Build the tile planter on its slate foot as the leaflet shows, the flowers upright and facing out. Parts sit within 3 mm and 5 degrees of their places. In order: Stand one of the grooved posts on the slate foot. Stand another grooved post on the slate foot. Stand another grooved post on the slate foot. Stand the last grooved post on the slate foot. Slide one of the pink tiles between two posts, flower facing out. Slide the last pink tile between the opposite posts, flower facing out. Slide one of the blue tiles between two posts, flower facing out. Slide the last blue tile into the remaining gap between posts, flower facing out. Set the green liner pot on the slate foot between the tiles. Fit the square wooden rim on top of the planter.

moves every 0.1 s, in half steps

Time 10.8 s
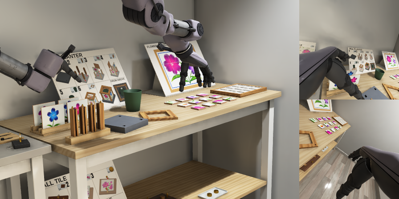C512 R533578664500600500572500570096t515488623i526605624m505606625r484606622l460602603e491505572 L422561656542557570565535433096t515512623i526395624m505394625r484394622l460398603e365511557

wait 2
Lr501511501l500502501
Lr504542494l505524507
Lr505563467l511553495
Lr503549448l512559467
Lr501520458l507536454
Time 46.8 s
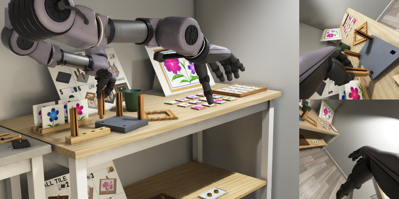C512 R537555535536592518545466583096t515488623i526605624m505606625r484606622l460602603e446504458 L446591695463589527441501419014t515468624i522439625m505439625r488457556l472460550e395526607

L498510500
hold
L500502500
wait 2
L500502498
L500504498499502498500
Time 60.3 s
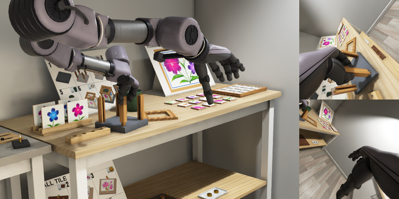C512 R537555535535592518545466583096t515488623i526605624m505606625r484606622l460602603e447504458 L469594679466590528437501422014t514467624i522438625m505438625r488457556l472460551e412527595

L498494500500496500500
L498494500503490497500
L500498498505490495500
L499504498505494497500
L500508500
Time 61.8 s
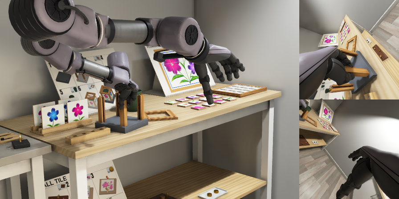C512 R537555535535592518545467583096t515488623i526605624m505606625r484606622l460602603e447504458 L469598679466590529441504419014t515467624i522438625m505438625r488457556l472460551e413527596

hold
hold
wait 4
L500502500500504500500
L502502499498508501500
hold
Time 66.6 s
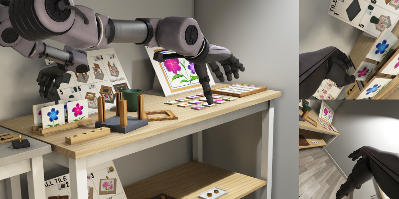C512 R537555535535592518545466583096t515488623i526605624m505606625r484606622l460602603e447504458 L393589694462590477563507422025t515474624i522433625m505432626r489460566l473462560e381520622

L474536504
L485544502500500500500
L498544501
L502536500
L500524500
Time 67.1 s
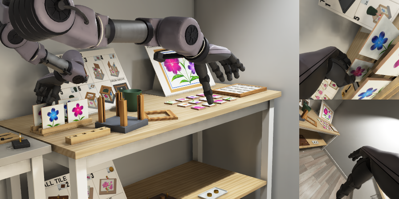C512 R537555535536592518545467583096t515488623i526605624m505606625r484606622l460602603e447504458 L390599694462590477563507423026t515474624i522433625m505432626r489460566l473462560e385521623

L500514500
L500508500
L500506500
L500504500
hold
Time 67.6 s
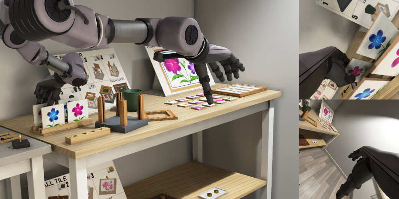C512 R537555535535592518545467583096t515488623i526605624m505606625r484606622l460602603e447504458 L390601694462590477563507422025t515474624i522433625m505432626r489460566l473462560e386521623

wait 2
L500498500
L500496500502500500500t500499500i500501500m500502499
Lt500495500i500504500m500506499
Lm500505500
Lt500496500i500504500m500504500
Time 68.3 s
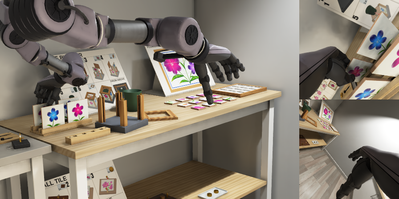C512 R537555535535592518545467583096t515488623i526605624m505606625r484606622l460602603e447504458 L390601694462590478563508422018t515470624i522436625m505437625r489460566l473462560e386521622

Lt500496500i500504500m500504500
Lt500496500i500504500m500505500
Lt500496500i500504500m500504500
Lt500496500i500504500m500505500
Lt500496500i500504500m500505500
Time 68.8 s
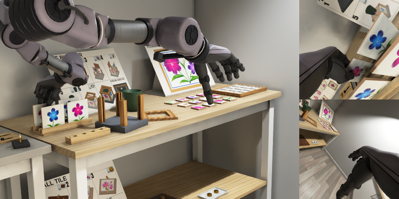C512 R537555535535592518545467583096t515488623i526605624m505606625r484606622l460602603e447504458 L390601694462590478563508422006t515464624i521442625m505443625r489460566l473462560e386521622

Lt500496500i500505500m500505500
Lt500501500i500505500m500500499
Lt500499500i500502500m500501500
Lt502485495i500505497m500507497r500500498l500500499
L500500500t503472488i499511495m500513494r500500497l500500497
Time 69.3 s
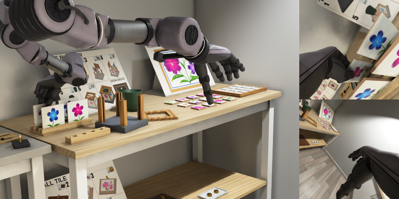C512 R537555535535592518545467583096t515488623i526605624m505606625r484606622l460602603e447504458 L390601694462590478563508422002t515463625i521446625m505447625r489460566l473462560e386521622

Lt505465482i499516492m500516490r500500497
Li499517492m500516490r500500497l500500497
Lm500517490r500500497l500500498
Lr500500497l500500498
Lr500500497l500500498
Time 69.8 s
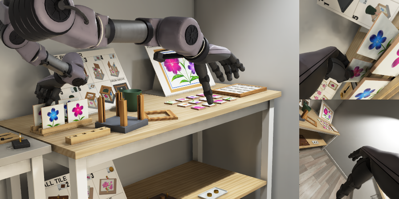C512 R537555535535592518545467583096t515488623i526605624m505606625r484606622l460602603e447504458 L390601694462590478563508422000t515461624i521446625m505447625r489460560l473462555e386521622

L500498500
L500486500r500499497l500499498
L500472500
L500458500500502500500
L500446500500508500500r500499499l500499498
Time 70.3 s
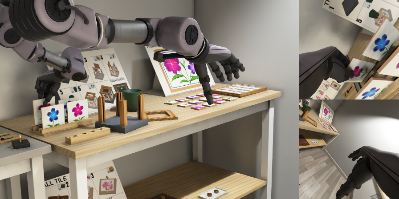C512 R537555535535592518545467583096t515488623i526605624m505606625r484606622l460602603e447504458 L390594694462590479562508422000t515461624i521446625m505447625r488459557l473461553e382520622

L501426496500518500500
L504412493500528500500
L514408487500544500500
L523416483498556501500
L532432481498562501500
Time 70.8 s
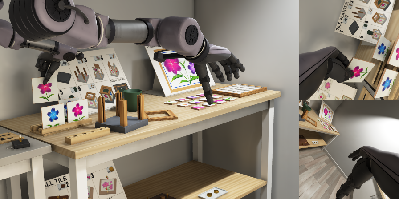C512 R537555535535592518545467583096t515488623i526605624m505606625r484606622l460602603e447504458 L393574692457590492534508406000t515461624i521446625m505447625r488458556l472461551e364513618

L538450487500564500500
L546464489500568500500
L551474492500568500500
L555480495500566498500
L558486498500566498500
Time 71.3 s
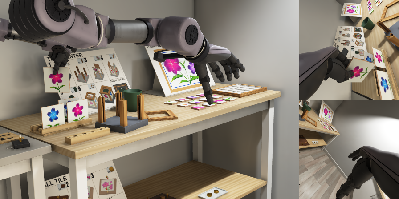C512 R537555535535592518545467583096t515488623i526605624m505606625r484606622l460602603e447504458 L406564690460590519471508405000t515461624i521446625m505447625r488458556l472461551e352505613

L560490500500568500500
L563494505500570500500
L564496508499570498500
L564498510499568498500
L565500514500568498500t505468484r500499499l500499500
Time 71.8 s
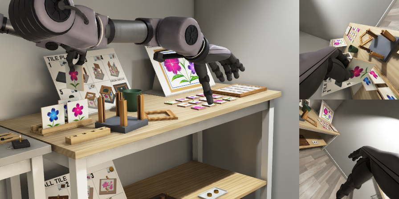C512 R537555535535592518545467583096t515488623i526605624m505606625r484606622l460602603e447504458 L421563692476590537425507434000t515461624i521446625m505447625r488458556l472461551e347499619

L564502516500568498500
L559502519499566498500
L555502520499562498500
L549502520500556498500
L547502520500552500500
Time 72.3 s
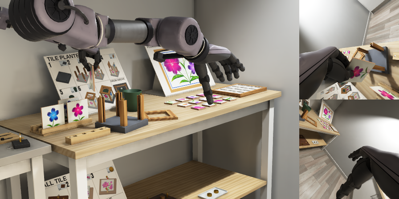C512 R537555535536592518545467583096t515488623i526605624m505606625r484606622l460602603e447504458 L438564697502590544401508489000t515461624i521446625m505447625r488457555l472460551e349496630

L538502520500546500500
L536502519498544500500
L532504520498544500500
L530502520500544500500
L528502521500546500500
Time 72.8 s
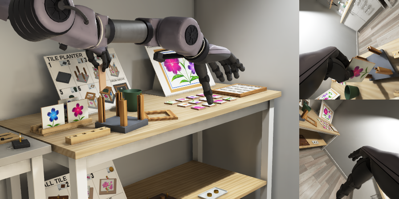C512 R537555535536592518545467583096t515488623i526605624m505606625r484606622l460602603e446504458 L447565702517590541404507525000t515461624i521446625m505447625r488457555l472460551e356494643

L526504521498548500500
L523504522498552500500
L520504519500550500500
L511508513500536500500
L505510505498522500500
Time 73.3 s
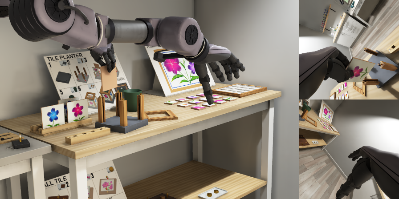C512 R537555535536592518545466583096t515488623i526605624m505606625r484606622l460602603e446504458 L453566706533589530423508563000t515461624i521446625m505447625r488457555l472460551e369497652

L500514502498510501500
L500516500
L500514500
L500508500
L500504502
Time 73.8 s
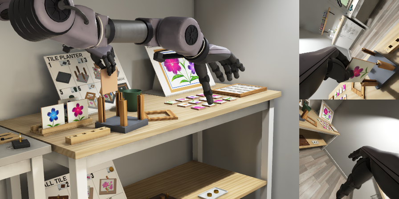C512 R537555535535592518545467583096t515488623i526605624m505606625r484606622l460602603e447504458 L453569706534590528425508565000t515461624i521446625m505447625r488457555l472460551e373500652

L500504500
hold
hold
hold
L500500500502502500500
L500502500501506502500
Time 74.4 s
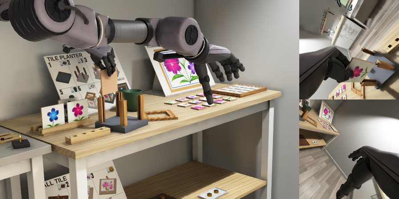C512 R537555535535592518545467583096t515488623i526605624m505606625r484606622l460602603e447504458 L453570706534590528425507566000t515461624i521446625m505447625r488457555l472460551e373500651

L502506500501508502500
L501508502
L500510500
L498508500
L500508500
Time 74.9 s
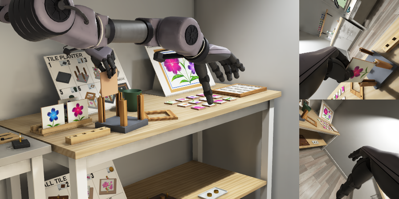C512 R537555535535592518545467583096t515488623i526605624m505606625r484606622l460602603e447504458 L453572706534590528427506568000t515461624i521446625m505447625r488457555l472460551e375502651

L500508500
L500510500
L500510500t504469484m500518489
L500506502
hold
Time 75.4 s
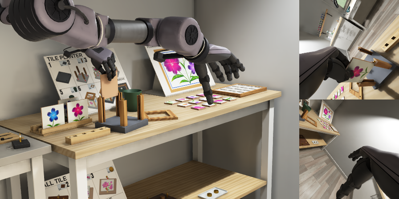C512 R537555535535592518545467583096t515488623i526605624m505606625r484606622l460602603e447504458 L453574706534590528427506568000t515461624i521446625m505447625r488457555l472460551e377503651

L500500500
hold
hold
L500514500
L500528500
L500542500500500502500
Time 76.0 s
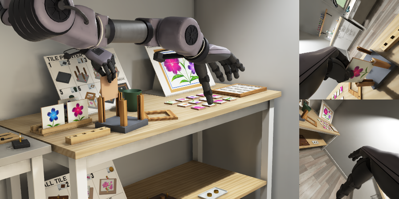C512 R537555535535592518545467583096t515488623i526605624m505606625r484606622l460602603e447504458 L453577706534590528427506568000t515461624i521446625m505447625r488457555l472460551e379505650

L500550502
L500558500
L500558500
L500550500
L500546500
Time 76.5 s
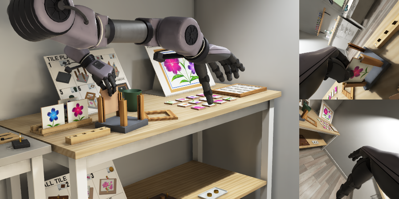C512 R537555535536592518545467583096t515488623i526605624m505606625r484606622l460602603e446504458 L453591706533590527427506568000t515461624i521446625m505447625r488457555l472460551e390509649

L500532500
L500522500
hold
L500504500
hold
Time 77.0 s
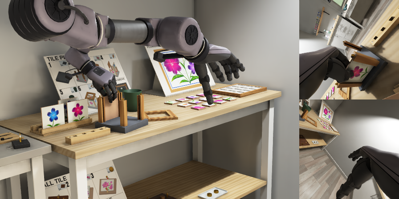C512 R537555535535592518545467583096t515488623i526605624m505606625r484606622l460602603e447504458 L453597706533590528427506568000t515461624i521446625m505447625r488457555l472460551e395510650

hold
Lt503476489i499513494m500514492
Lt501492497i500505498m500505497
Lt500501500i500499500m500499500
hold
Li500499500m500499500
Lt500500499i500499500
Lt500502500i500497500m500497500
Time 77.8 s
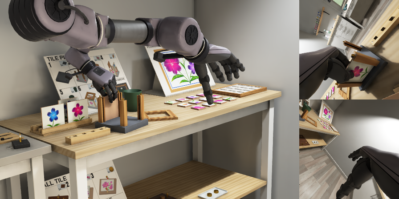C512 R537555535535592518545467583096t515488623i526605624m505606625r484606622l460602603e447504458 L453597706533590528427506568004t515463624i521443625m505445625r488457555l472460551e395510650

Lt500507500i501493500m500492500r500501503l500501502
Lt500510500i501491500m500489500r500503506l500501504
Li501492500m500491500r500503507l500501504
Lt500505500r500501506l500501505
Lr500500504
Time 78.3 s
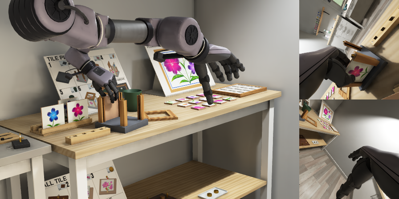C512 R537555535535592518545467583096t515488623i526605624m505606625r484606622l460602603e447504458 L453597706533590528427506568025t515473624i522433625m505433625r489460563l473461556e395510650

Lr500500503l500501503
Ll500501502
hold
hold
L500488500
L500474500
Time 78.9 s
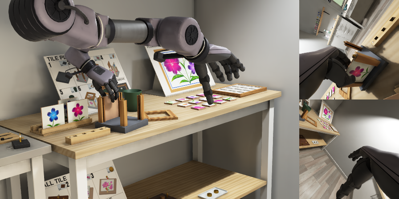C512 R537555535535592518545467583096t515488623i526605624m505606625r484606622l460602603e447504458 L453595707533590528427506568026t515474624i522433625m505433625r489460566l473462559e394510649

L498458501
L496450501
L483450504500502498500
L466462506499506498500
L433474506498512500500
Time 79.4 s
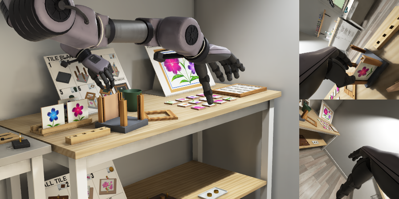C512 R537555535535592518545466583096t515488623i526605624m505606625r484606622l460602603e447504458 L448584707534590527429506570026t515474624i522432625m505433625r489460566l473462559e382506650

L408488504498516500500
L393504498498516500500
L397518491498514500500
L419528484
L440534485500504500500
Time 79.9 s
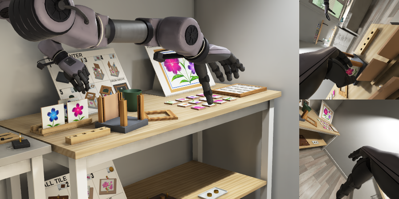C512 R536555535535592518545467583096t515488623i526605624m505606625r484606622l460602603e447504458 L424587705537590522437507577026t515474624i522432625m505433625r489460566l473462559e372499653

L464542489
L480548491
L493546494
L497540497
L500530500
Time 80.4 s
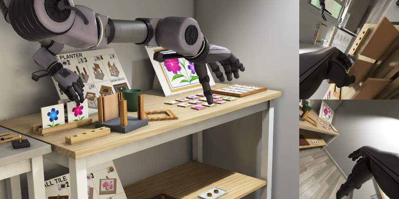C512 R537555535536592518545467583096t515488623i526605624m505606625r484606622l460602603e446504458 L420598703537590522437507578026t515474624i522432625m505433625r489460566l473462559e380503653

L500520500
L500514500
L500508502
L501504502
L502502500
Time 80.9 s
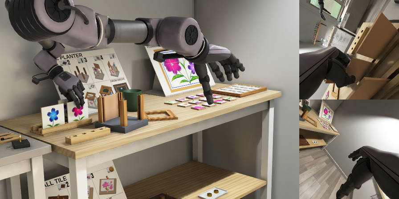C512 R537555535535592518545466583096t515488623i526605624m505606625r484606622l460602603e447504458 L420601703537590522437507578026t515474624i522432625m505433625r489460566l473462559e386504654

L500502500
L498502500
hold
hold
L500500498498500500500
L500498498t500499500i500501500m500502500
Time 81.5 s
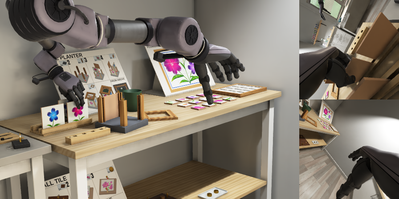C512 R537555535535592518545467583096t515488623i526605624m505606625r484606622l460602603e447504458 L420601703537590522437507578026t515474624i522432625m505433625r489460566l473462559e387504655

Lt500496500i500505500m500505500
Lm500505500
Lt500496500i500505500m500505500
Lt500497500i500505500m500505500
Lt500497500i500505500m500505500
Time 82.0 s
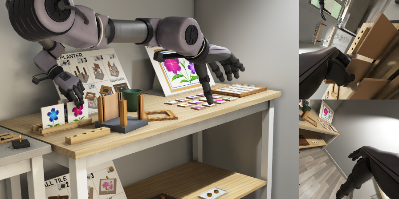C512 R537555535535592518545467583096t515488623i526605624m505606625r484606622l460602603e447504458 L420601703537590521437507578015t515469624i522439625m505440625r489460566l473462559e387504655

Lt500497500i500505500m500505500
Lt500497500i500505500m500505500
Lt500496500i500505500m500505500
Li499506500m500505500
Lt500496501
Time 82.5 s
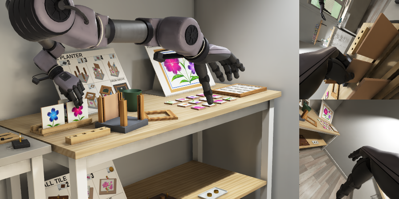C512 R537555535535592518545467583096t515488623i526605624m505606625r484606622l460602603e447504458 L420601703537590521437507578003t515465624i521446626m505447626r489460566l473462559e387504655

Lt501494498i500504498m500503498
Lt502480492i499509495m500508494r500500498l500500498
Lt504469484i499515492m500514491r500500497
Lt504468484i499517492m500515491r500500497l500500497
Li499518492m500516491r500500497
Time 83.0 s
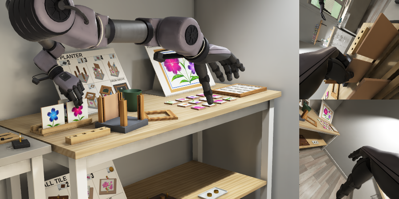C512 R537555535535592518545467583096t515488623i526605624m505606625r484606622l460602603e447504458 L420601703537590521437507578000t515462623i521447625m505448625r489460563l473462557e387504655

Lr500500497l500500498
Lr500500497l500500498
Lr500499497l500500498
L500498502
L500486502r500499497l500499498
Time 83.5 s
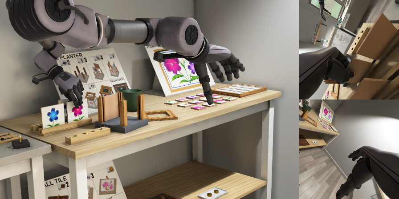C512 R537555535535592518545467583096t515488623i526605624m505606625r484606622l460602603e447504458 L420600703537590521437508578000t515462623i521448625m505449625r488459558l473462554e387504655

L500470502
L502444500
L510420500r500499499l500499498
L530400495500498500500
L552394488500494498500
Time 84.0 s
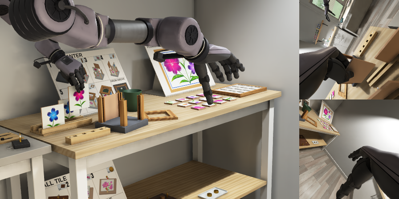C512 R536555535535592518545466583096t515488623i526605624m505606625r484606622l460602603e447504458 L424582703536591522436506577000t515462623i521447625m505449625r488458556l472461551e368496652

L577398482499492498500
L592410479499492498500
L607426477499492498500
L613442475500490498500
L619462470500490498500
